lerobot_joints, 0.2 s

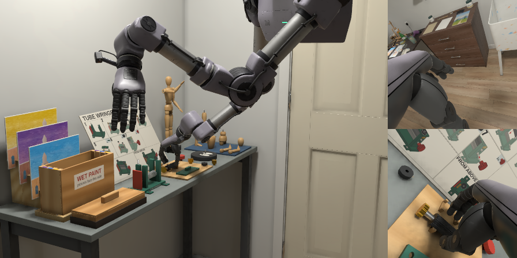R joints -19 26 68 -28 -35 75, 275 -574 49, -10 -19 -98, 71 -71 7, 37, tips 14 21 125, 23 73 125, 5 73 125, -11 40 66, -27 37 59. L joints 34 -12 91 131 108 -113, 597 197 373, 12 -2 -99, -13 -99 0, 96, tips 15 12 123, 26 -105 124, 5 -106 125, -16 -106 122, -40 -102 103. Torso joints 687. Base. Camera 767 1425 601, -28 -94 -20, -96 28 0
{"right_j1.pos": -19.0, "right_j2.pos": 25.6, "right_j3.pos": 67.7, "right_j4.pos": -28.0, "right_j5.pos": -34.9, "right_j6.pos": 75.0, "right_grip.pos": 39, "right_thumb_x.pos": 14.4, "right_thumb_y.pos": 20.9, "right_thumb_z.pos": 124.7, "right_index_x.pos": 22.8, "right_index_y.pos": 73.0, "right_index_z.pos": 125.0, "right_middle_x.pos": 5.0, "right_middle_y.pos": 73.3, "right_middle_z.pos": 125.2, "right_ring_x.pos": -11.3, "right_ring_y.pos": 40.3, "right_ring_z.pos": 66.1, "right_little_x.pos": -27.0, "right_little_y.pos": 37.4, "right_little_z.pos": 59.3, "left_j1.pos": 33.9, "left_j2.pos": -11.6, "left_j3.pos": 90.6, "left_j4.pos": 130.6, "left_j5.pos": 107.9, "left_j6.pos": -112.7, "left_grip.pos": 100, "left_thumb_x.pos": 15.0, "left_thumb_y.pos": 12.0, "left_thumb_z.pos": 123.1, "left_index_x.pos": 25.9, "left_index_y.pos": -105.4, "left_index_z.pos": 124.4, "left_middle_x.pos": 5.0, "left_middle_y.pos": -106.2, "left_middle_z.pos": 125.3, "left_ring_x.pos": -16.1, "left_ring_y.pos": -106.4, "left_ring_z.pos": 121.7, "left_little_x.pos": -39.7, "left_little_y.pos": -102.0, "left_little_z.pos": 103.2, "t1.pos": 687.0, "forward.pos": 0.0, "left.pos": 0.0, "turn_left.pos": 0.0}

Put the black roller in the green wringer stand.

{"right_j1.pos": -16.3, "right_j2.pos": 24.7, "right_j3.pos": 60.6, "right_j4.pos": -32.2, "right_j5.pos": -30.6, "right_j6.pos": 78.4, "right_grip.pos": 39, "right_thumb_x.pos": 14.5, "right_thumb_y.pos": 20.9, "right_thumb_z.pos": 124.7, "right_index_x.pos": 23.0, "right_index_y.pos": 73.4, "right_index_z.pos": 125.1, "right_middle_x.pos": 5.0, "right_middle_y.pos": 74.1, "right_middle_z.pos": 125.0, "right_ring_x.pos": -11.4, "right_ring_y.pos": 40.0, "right_ring_z.pos": 65.9, "right_little_x.pos": -27.1, "right_little_y.pos": 37.6, "right_little_z.pos": 59.1, "left_j1.pos": 33.9, "left_j2.pos": -11.6, "left_j3.pos": 90.7, "left_j4.pos": 130.6, "left_j5.pos": 107.9, "left_j6.pos": -112.7, "left_grip.pos": 100, "left_thumb_x.pos": 15.0, "left_thumb_y.pos": 11.9, "left_thumb_z.pos": 123.1, "left_index_x.pos": 25.9, "left_index_y.pos": -105.4, "left_index_z.pos": 124.4, "left_middle_x.pos": 5.0, "left_middle_y.pos": -106.2, "left_middle_z.pos": 125.3, "left_ring_x.pos": -16.1, "left_ring_y.pos": -106.4, "left_ring_z.pos": 121.6, "left_little_x.pos": -39.7, "left_little_y.pos": -102.0, "left_little_z.pos": 103.2, "t1.pos": 687.1, "forward.pos": -0.1, "left.pos": -0.1, "turn_left.pos": 0.0}
